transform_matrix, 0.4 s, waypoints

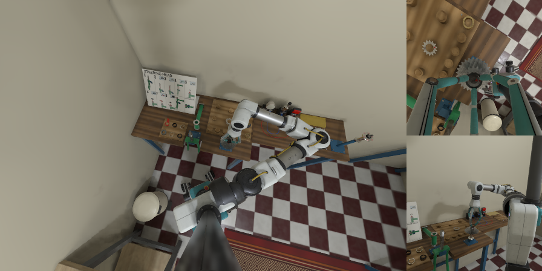R 312 -316 919, 0 0 -100, -80 60 0, 32, tips 0 -22 199, 20 11 199, -19 11 199. Base. Camera 106 -33 1783, 33 -14 -93, -41 -91 0
matrix: -0.601 -0.799 0.003 0.312 -0.799 0.601 -0.002 -0.316 0.000 -0.004 -1.000 0.919; gripper: 0.032; thumb: 0.000 -0.022 0.199; index: 0.020 0.011 0.199; middle: -0.019 0.011 0.199
base: 0.000 0.000 0.000

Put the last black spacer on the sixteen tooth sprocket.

matrix: -0.601 -0.799 0.003 0.312 -0.799 0.601 0.000 -0.316 -0.002 -0.003 -1.000 0.915; gripper: 0.028; thumb: 0.000 -0.022 0.198; index: 0.018 0.010 0.198; middle: -0.017 0.010 0.197
